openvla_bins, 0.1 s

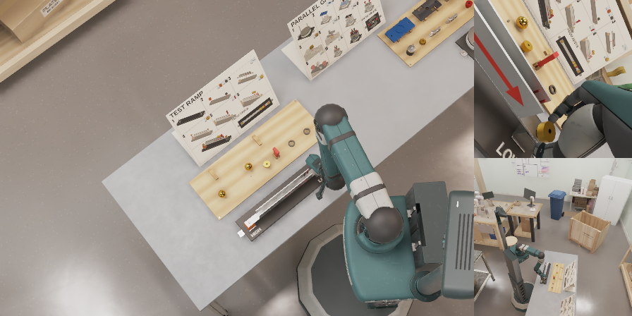R 311 33 2394, 26 13 96, -66 -70 28, 21, tips 15 22 124, 16 72 125, 7 44 74. Base. Camera 2363, -8 -32 -95

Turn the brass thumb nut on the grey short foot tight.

128 128 128 136 131 113 56 128 128 128 128 128 128 128 128 128 128 128 128
